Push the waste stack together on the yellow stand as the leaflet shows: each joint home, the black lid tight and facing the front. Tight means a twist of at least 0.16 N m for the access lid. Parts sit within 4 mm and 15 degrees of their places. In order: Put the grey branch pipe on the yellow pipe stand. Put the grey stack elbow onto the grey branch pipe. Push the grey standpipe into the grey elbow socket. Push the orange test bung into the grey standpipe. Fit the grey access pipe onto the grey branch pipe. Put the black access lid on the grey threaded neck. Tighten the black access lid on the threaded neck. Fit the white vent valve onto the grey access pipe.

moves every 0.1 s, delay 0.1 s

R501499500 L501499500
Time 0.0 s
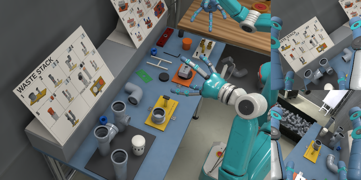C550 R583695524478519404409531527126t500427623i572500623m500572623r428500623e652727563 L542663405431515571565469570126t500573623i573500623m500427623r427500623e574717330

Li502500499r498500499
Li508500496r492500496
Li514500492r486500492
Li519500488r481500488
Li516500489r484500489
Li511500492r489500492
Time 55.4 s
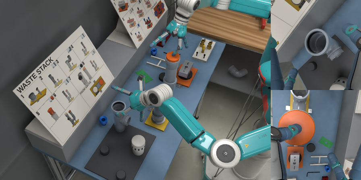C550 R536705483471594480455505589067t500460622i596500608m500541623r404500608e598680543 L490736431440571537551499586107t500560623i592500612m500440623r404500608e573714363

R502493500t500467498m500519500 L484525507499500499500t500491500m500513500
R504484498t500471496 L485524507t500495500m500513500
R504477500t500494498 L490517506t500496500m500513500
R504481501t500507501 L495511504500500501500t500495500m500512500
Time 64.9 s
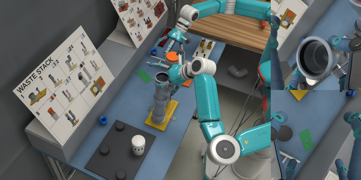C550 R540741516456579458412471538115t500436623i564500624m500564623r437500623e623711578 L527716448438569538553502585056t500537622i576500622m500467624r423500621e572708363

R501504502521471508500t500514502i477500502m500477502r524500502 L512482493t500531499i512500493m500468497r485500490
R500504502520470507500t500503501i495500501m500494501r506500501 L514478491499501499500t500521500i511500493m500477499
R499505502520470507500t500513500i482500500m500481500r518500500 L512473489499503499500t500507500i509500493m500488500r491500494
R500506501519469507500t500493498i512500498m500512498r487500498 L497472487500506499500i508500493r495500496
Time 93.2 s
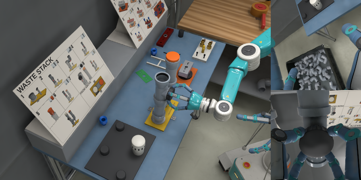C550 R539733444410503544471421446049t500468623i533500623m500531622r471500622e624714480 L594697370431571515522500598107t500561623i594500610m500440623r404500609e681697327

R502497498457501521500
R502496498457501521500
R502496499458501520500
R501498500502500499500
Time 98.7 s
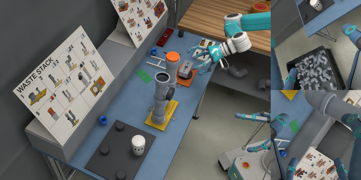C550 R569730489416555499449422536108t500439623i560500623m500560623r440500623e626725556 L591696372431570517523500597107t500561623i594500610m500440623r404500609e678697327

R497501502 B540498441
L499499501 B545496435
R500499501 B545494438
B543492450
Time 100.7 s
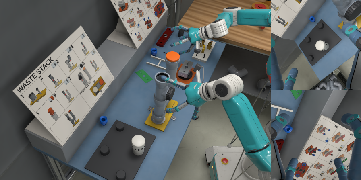C550 R552731527420555525462423550108t500439623i560500623m500560623r440500623e629725573 L536700408439571536551500586107t500561623i594500610m500440623r404500609e607698339

L485534497500497500500
L480542496500497500500
L479545495500496500500
L480546495500495500500
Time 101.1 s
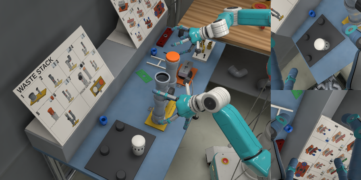C550 R553731527420555525462423550108t500439623i560500623m500560623r440500623e629725573 L529716406438571533547500588107t500561623i594500610m500440623r404500609e608705340

L480545495500494500500
L479546494500492500500
L479545494499490500500
L482540497499489500500
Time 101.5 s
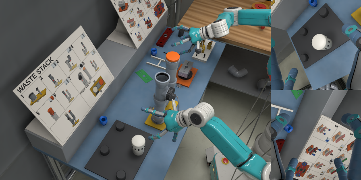C550 R553731527420555525462422550108t500439623i560500623m500560623r440500623e629725573 L520737403435572527538499593107t500561623i594500610m500440623r404500609e609714343

L485535499500490500500e498518519
L488527501500493500500
L491519502500496500500
L496509501
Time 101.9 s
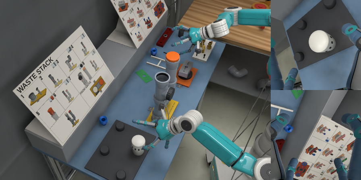C550 R553731527420555525462422550108t500439623i560500623m500560623r440500623e629725573 L513751403433572518526500597107t500561623i594500610m500440623r404500609e608721351

hold
hold
hold
L494509501t500496500i502500498m500504500
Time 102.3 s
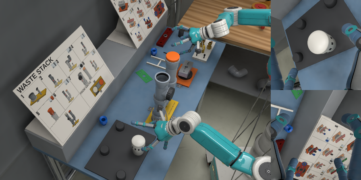C550 R553731527420555525462422550108t500439623i560500623m500560623r440500623e629725573 L513753403433572518525500597107t500561623i594500610m500440623r404500609e607722352

L487521502t500488500m500512500
L484526504500500501500m500512500
L484524504t500491500m500512500
L488517503t500495500m500512500
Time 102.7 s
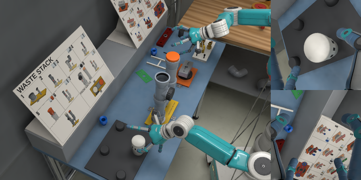C550 R553731527420555525462423550108t500439623i560500623m500560623r440500623e629725573 L507762404433572517525500597087t500550623i594500610m500450623r404500609e606723357

L493510502t500496500m500512500
Lt500495500m500512500
L500500500t500494500m500512500
Lt500490500m500512500
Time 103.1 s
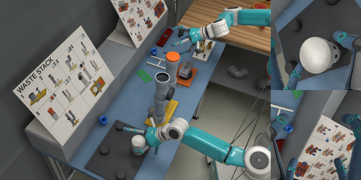C550 R553731527420555525462422550108t500439623i560500623m500560623r440500623e629725573 L504767404432572517525500597069t500545623i594500610m500463623r404500609e605724363

Lt500488500m500512500
Lt500488500m500511500
Lt500491500m500499499
Lt500487496i501500499m500523490r502500502
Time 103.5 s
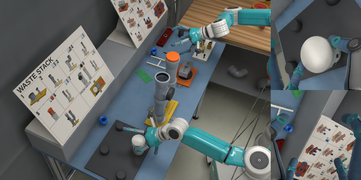C550 R553731527420555525462422550108t500439623i560500623m500560623r440500623e630725573 L504767404432572517525500597052t500535624i594500610m500470625r404500609e605724363

Lt500473488i499500501m500542474r505500504
L501498500t500465479i496500503m500551458
L501492500t500464479i494500504m500549461r505500504
L501485500t500463478i494500504m500549460r505500504
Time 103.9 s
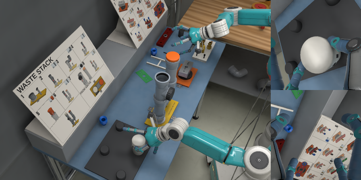C550 R553731527420555525462422550108t500439623i560500623m500560623r440500623e630725573 L504767404432572517525500597049t500534623i591500613m500471623r408500612e605724363

L501477500i494500504r505500504
L501470500t500464479i494500504m500549461r506500504
L503462501500501500500i494500503r506500504
L506457503500502500500i494500503r506500504
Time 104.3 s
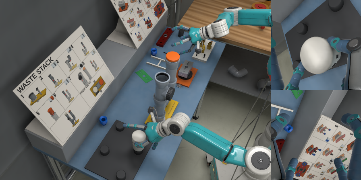C550 R553731527420555525462422550108t500439623i560500623m500560623r440500623e630725573 L504756405432572518525500597049t500533622i584500617m500471623r414500616e604720361

L510453505500503500500i494500503r506500503e497485491
L513452507500503500500i495500503r505500503e497485492
L514452509500503500500e497483493
L515453510500503500500i497500502r504500502e496482495
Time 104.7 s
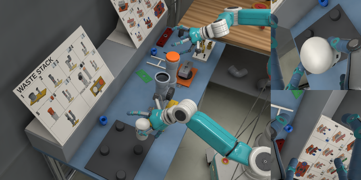C550 R553731527420555525462422550108t500439623i560500623m500560623r440500623e630725573 L508737407433571520529500596049t500533622i578500621m500471623r420500620e603714356

L517453512500504500500
L518454513500504500500
L518455514500504500500
L519455515500504500500
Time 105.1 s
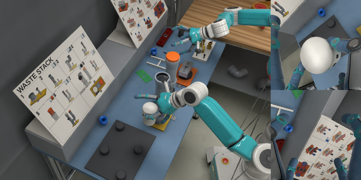C550 R553731527420555525462422550108t500439623i560500623m500560623r440500623e630725573 L515718413434571524534500594049t500533622i576500622m500471623r423500622e601706355

L520456517500504500500
L520457518500505500500
L520459521499506500500
L521461523499506500500e495481513
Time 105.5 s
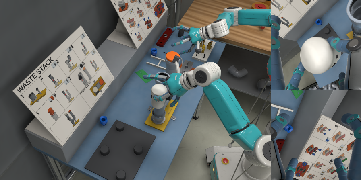C550 R553731527420555525462422550108t500439623i560500623m500560623r440500623e630725573 L523700420436571528541500591049t500533622i576500622m500471623r423500622e599696356

L519466524500506500500e495486516
L515474523500506500500e496487515
L510484522500506500500
L506494518500505500500
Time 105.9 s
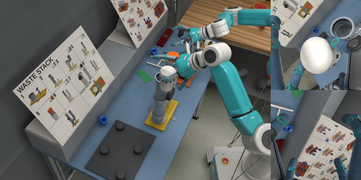C550 R553731527420555525462422550108t500439623i560500623m500560623r440500623e630725573 L530687431439571534549501587049t500533622i576500622m500471623r423500622e597689362

L503498511
hold
hold
hold
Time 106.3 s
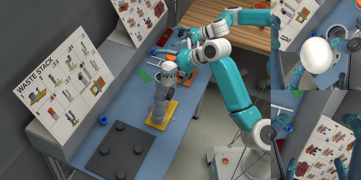C550 R553731527420555525462422550108t500439623i560500623m500560623r440500623e630725573 L531687435440572536552500586049t500533622i576500622m500471623r423500622e596687365

L499501508
L496503517501500500500
L495504524501501499500
L494504526
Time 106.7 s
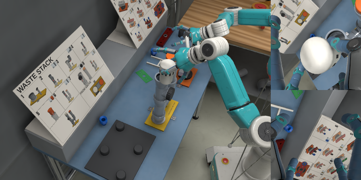C550 R553731527420555525462422550108t500439623i560500623m500560623r440500623e630725573 L530688439440572536552500586049t500533622i576500622m500471623r423500622e596687368

L495505521
L498506513
L500506506
L501507501501500500500
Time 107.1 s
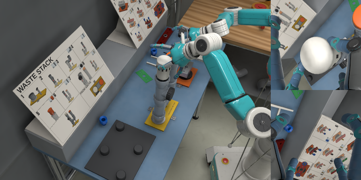C550 R553731527420555525462422550108t500439623i560500623m500560623r440500623e630725573 L528691447441572537552499585049t500533622i576500622m500471623r423500622e595687375

L501509500
L501509500
L501505500
hold
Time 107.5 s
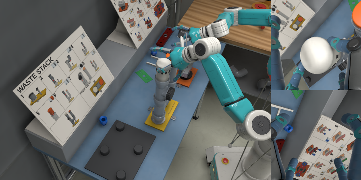C550 R553731527420555525462422550108t500439623i560500623m500560623r440500623e630725573 L527695447441572538552498585049t500533622i576500622m500471623r423500622e595690375

hold
L502505500
L502511500
L501515500
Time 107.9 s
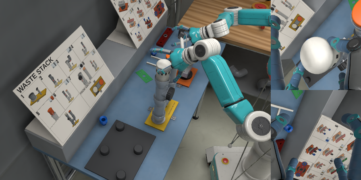C550 R553731527420555525462422550108t500439623i560500623m500560623r440500623e630725573 L528697447441572537552499585049t500533622i576500622m500471623r423500622e595691374

L501514500
L501514500
L501513500
L502512500
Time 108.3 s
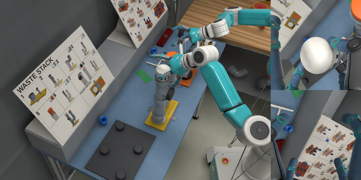C550 R553731527420555525462422550108t500439623i560500623m500560623r440500623e630725573 L527704447441571538552499585049t500533622i576500622m500471623r423500622e595695373

L502516500e501513500
L501519500
L500520501
L500520500
